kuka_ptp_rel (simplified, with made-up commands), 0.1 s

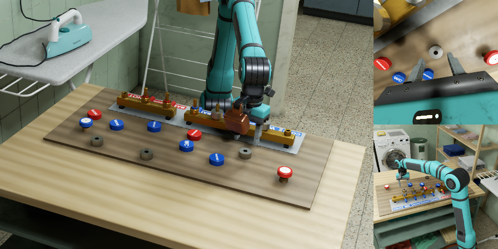R joints -34 12 92 0 76 37, 655 397 79, 0 0 -100, 6 100 0, 56. Base. Camera 2171 1005 1004, -77 -42 -48, -50 86 6

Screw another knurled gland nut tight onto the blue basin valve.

PTP_REL {A1 0.00, A2 0.10, A3 0.44, A4 0.00, A5 -0.53, A6 0.00}
